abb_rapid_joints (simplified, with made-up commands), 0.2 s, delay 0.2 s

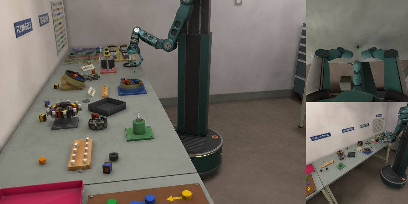R joints 93 17 98 43 -108 107, 132 -389 837, 0 1 -100, -100 6 0, 23, tips 0 -20 136, 17 10 137, -17 10 137. Torso joints 671. Base. Camera 2051 519 1321, -87 -35 -34, -36 93 -2
MoveAbsJ [92.8,17.1,97.5,42.7,-108.3,107.5], v10, fine, tool0;
g_MoveTo 22.8;
Set_thumb [0.0,-20.1,136.3];
Set_index [16.9,9.7,136.7];
Set_middle [-16.9,9.7,136.6];
Set_torso [671.4];
Set_base [0.0,0.0,0.0];

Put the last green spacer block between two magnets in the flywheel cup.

MoveAbsJ [93.0,17.7,95.3,43.1,-109.7,103.2], v50, fine, tool0;
g_MoveTo 23.4;
Set_thumb [0.0,-20.3,136.7];
Set_index [17.0,9.7,136.8];
Set_middle [-17.2,9.7,136.7];
Set_base [-0.1,0.0,0.0];
